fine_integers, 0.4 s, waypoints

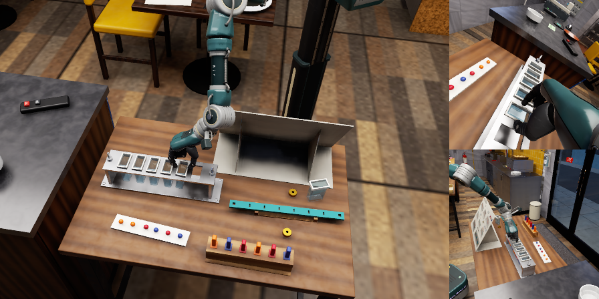R 255 -731 114, 13 -9 -99, -56 -83 0, 20, tips 15 22 124, 15 70 126, 6 45 63, -10 42 56, -22 42 51. Base. Camera 1010 -983 1099, -58 31 -75, 43 90 4
25548,-73051,11387,29491,-8993,2318,1994,1468,2247,12413,1493,7028,12584,629,4453,6306,-1002,4233,5596,-2199,4221,5059,0,0,0

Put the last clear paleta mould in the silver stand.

25329,-73246,15540,29494,-8993,2322,2506,1380,1990,12413,1493,7528,12584,629,4417,7000,-999,3924,6063,-2102,3962,5724,-1,8,-2
